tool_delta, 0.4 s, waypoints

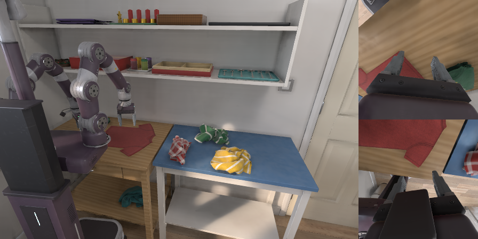R -307 528 1077, 0 100 1, 99 0 12, 72. L -661 625 1190, -1 100 0, -61 0 80, 71. Base. Camera 1537, 0 42 91, 100 -1 0

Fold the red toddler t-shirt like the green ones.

R495497523500500480493 L473471506500500542493
